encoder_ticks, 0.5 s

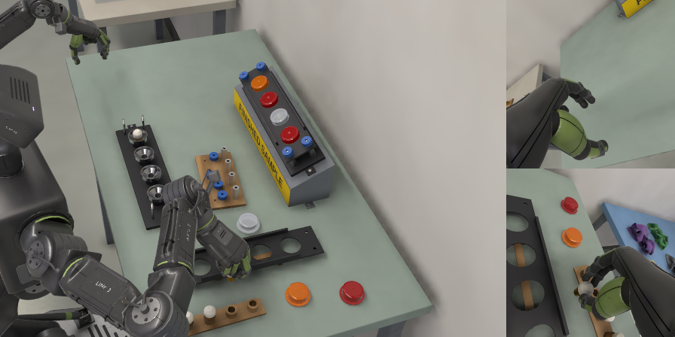R joints 140 70 -121 133 78 -107 110, 367 -352 89, 0 -1 -100, 54 -84 1, 17, tips 15 31 124, 24 63 125, 6 63 125, -10 41 58, -21 40 53. L joints 120 97 -87 110 91 -86 10, 370 474 134, 1 1 -100, -100 4 -1, 62, tips 15 -8 124, 24 -85 125, 7 -85 125, -10 -40 66, -21 -39 60. Torso joints 301. Base. Camera -95 -1113 1261, 40 60 -70, 86 -51 5
3636,2843,670,3556,2930,835,3298,17,15,31,124,24,63,125,6,63,125,-10,41,58,-21,40,53,3418,3155,1058,3300,3079,1074,2166,62,15,-8,124,24,-85,125,7,-85,125,-10,-40,66,-21,-39,60,301,0,0,2048

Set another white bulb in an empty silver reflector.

3571,2634,741,3514,2974,982,3261,2,16,45,119,23,56,123,6,55,122,-10,42,56,-22,42,51,3417,3156,1057,3300,3079,1076,2165,62,15,-8,124,24,-86,125,7,-86,125,-10,-40,66,-21,-40,59,302,0,0,2048
